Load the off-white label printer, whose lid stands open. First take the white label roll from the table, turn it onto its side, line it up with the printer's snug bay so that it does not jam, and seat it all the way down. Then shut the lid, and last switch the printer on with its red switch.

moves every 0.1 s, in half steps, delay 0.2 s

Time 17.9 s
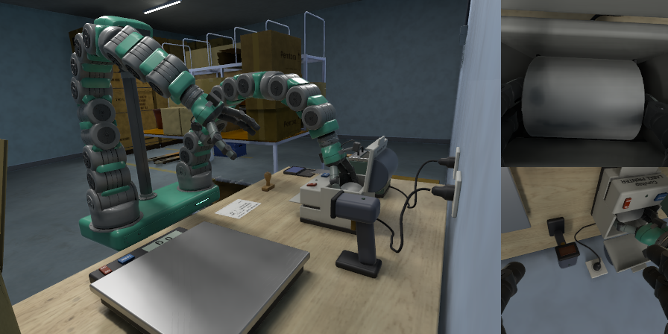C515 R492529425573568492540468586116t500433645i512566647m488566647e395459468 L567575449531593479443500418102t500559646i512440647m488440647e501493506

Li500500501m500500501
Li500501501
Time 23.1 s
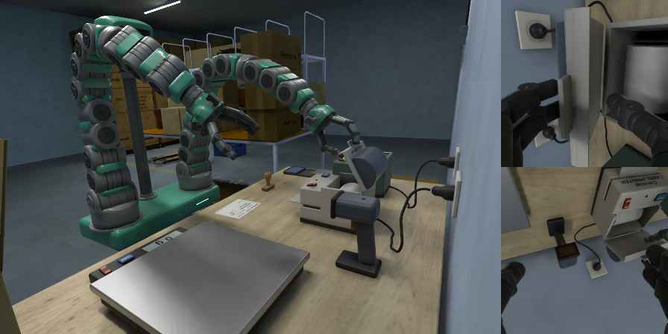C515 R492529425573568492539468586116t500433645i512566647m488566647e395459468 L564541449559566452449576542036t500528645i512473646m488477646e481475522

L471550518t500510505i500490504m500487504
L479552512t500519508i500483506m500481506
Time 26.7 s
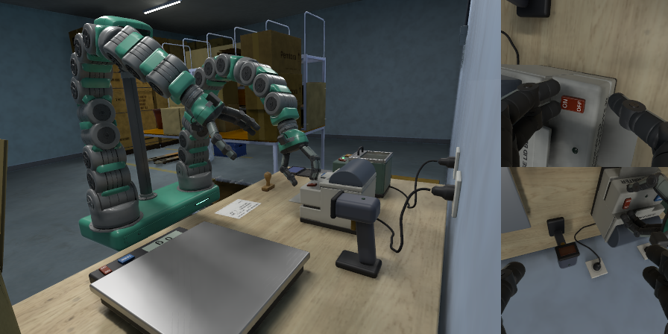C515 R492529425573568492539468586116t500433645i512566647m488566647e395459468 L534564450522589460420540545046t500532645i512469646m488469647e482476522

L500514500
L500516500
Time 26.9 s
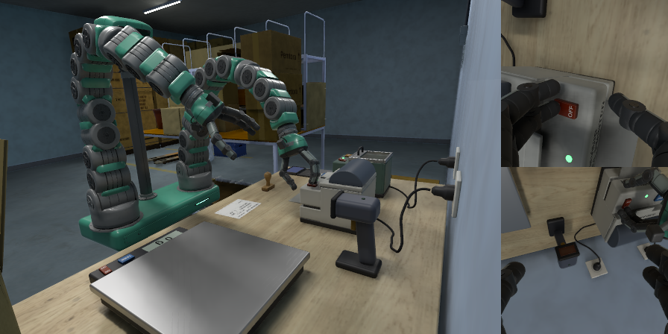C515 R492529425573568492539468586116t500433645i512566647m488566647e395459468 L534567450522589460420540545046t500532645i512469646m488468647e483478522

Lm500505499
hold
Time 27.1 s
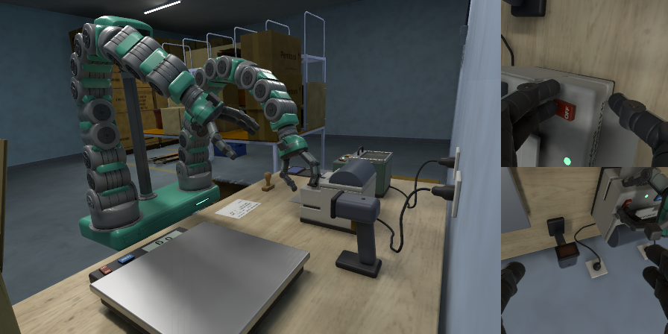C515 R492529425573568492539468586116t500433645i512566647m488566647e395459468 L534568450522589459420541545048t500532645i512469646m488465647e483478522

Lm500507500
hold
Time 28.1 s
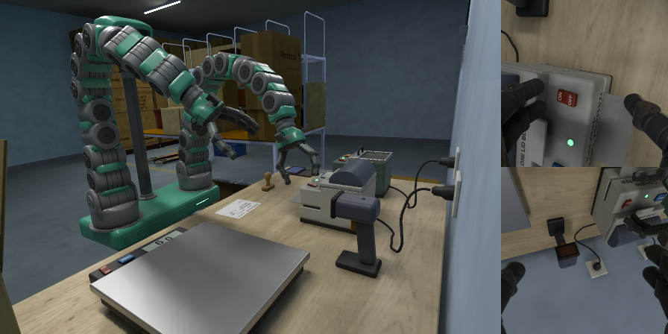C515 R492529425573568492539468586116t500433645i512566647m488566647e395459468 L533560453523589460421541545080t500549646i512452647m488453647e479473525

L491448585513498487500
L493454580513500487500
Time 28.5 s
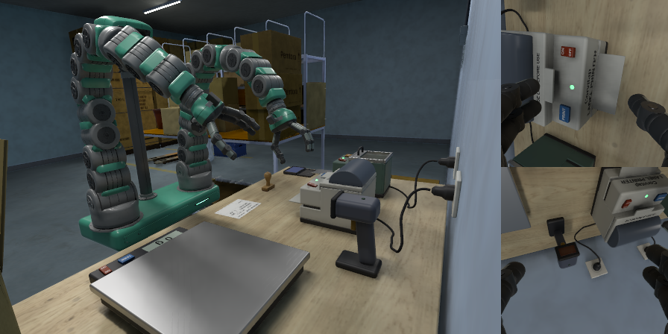C515 R492529425573568492539468586116t500433645i512566647m488566647e395459468 L531547470533589467425545548085t500552645i512450646m488450646e467464536

L499482529506498496500
L498492514
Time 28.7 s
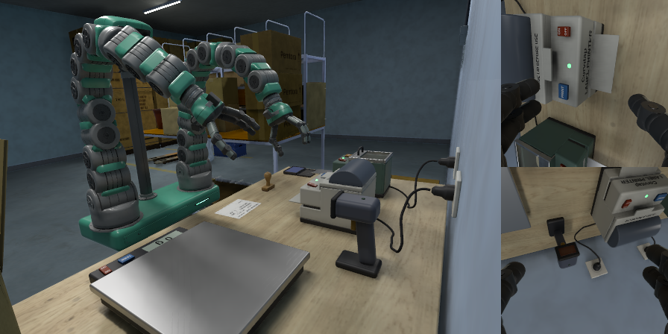C515 R492529425573568492539468586116t500433645i512566647m488566647e395459468 L530543478537588470427547550085t500552645i512450646m488450647e462461541

L499496504
hold
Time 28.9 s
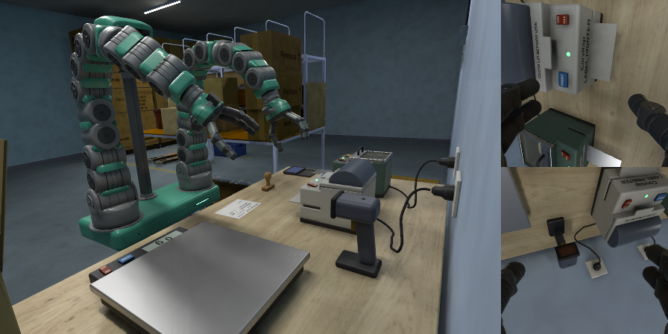C515 R492529425573568492539468586116t500433645i512566647m488566647e395459468 L530541481538588472428547550085t500552645i512450646m488450647e459460542

L500500500
hold
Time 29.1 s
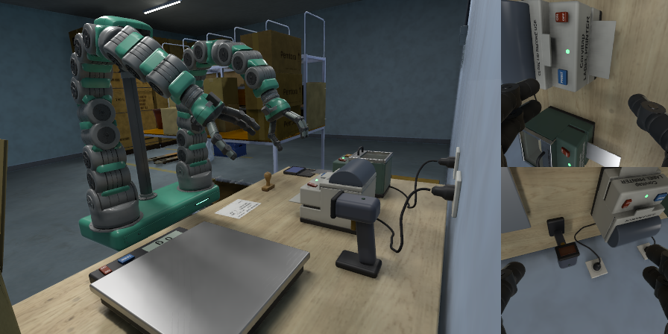C515 R492529425573568492539468586116t500433645i512566647m488566647e395459468 L530540482539588473428547550085t500552645i512450646m488450647e459460543

hold
hold
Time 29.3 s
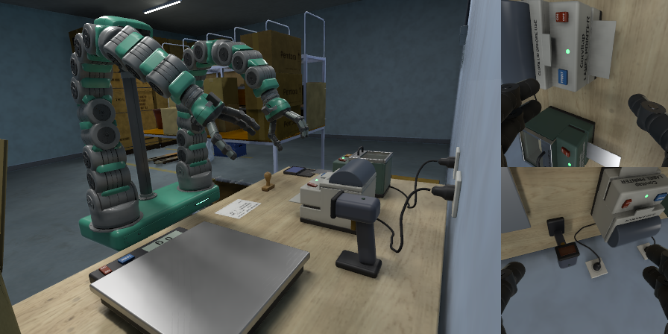C515 R492529425573568492539468586116t500433645i512566647m488566647e395459468 L530540482539588473428547550085t500552645i512450646m488450647e459460543

hold
hold
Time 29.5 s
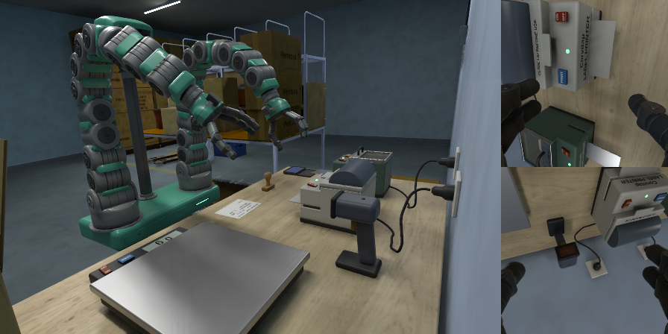C515 R492529425573568492539468586116t500433645i512566647m488566647e395459468 L530540482538588473428547550085t500552645i512450646m488450647e459460543

hold
hold
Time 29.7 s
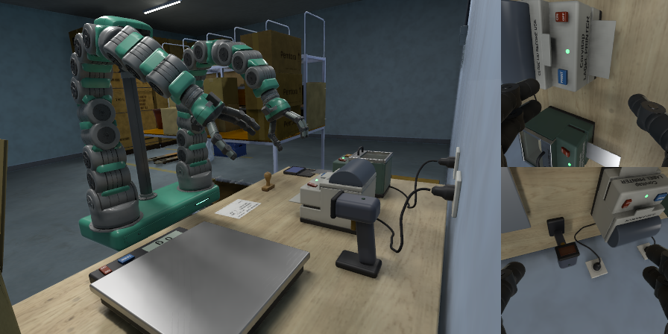C515 R492529425573568492539468586116t500433645i512566647m488566647e395459468 L530540482538588473428547550085t500552645i512450646m488450647e459460543

hold
hold
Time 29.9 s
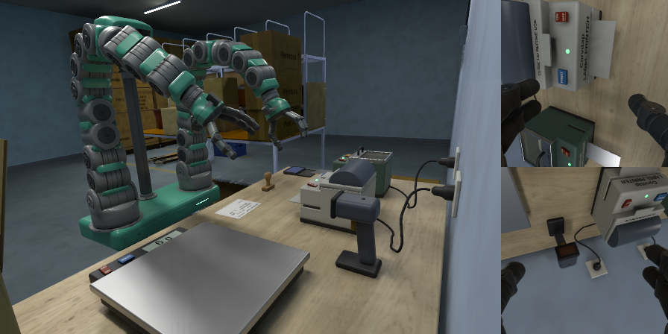C515 R492529425573568492539468586116t500433645i512566647m488566647e395459468 L530540482538588473428547550085t500552645i512450646m488450647e459460543

done
